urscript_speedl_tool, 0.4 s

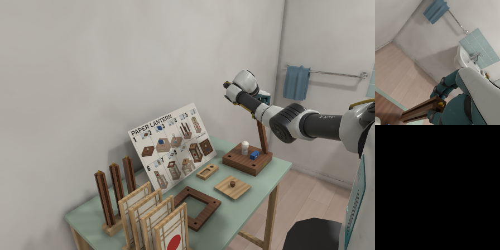R 311 454 1072, 21 98 0, 63 -14 76, 16, tips 14 30 124, 23 61 125, 7 61 124, -10 43 56, -22 42 51. Base. Camera 714, -2 43 90, 100 4 0

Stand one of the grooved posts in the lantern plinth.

speedl(in_tool([-0.015, 0.009, 0.007, 0.03, 0.06, 0.01]), a=5)
rq_move(253)
set_thumb([0.000, 0.000, 0.000])
set_index([0.000, 0.000, 0.000])
set_middle([0.000, 0.000, 0.000])
set_ring([0.000, 0.000, 0.000])
set_little([0.000, 0.000, 0.000])
set_base([0.000, 0.000, 0.000])
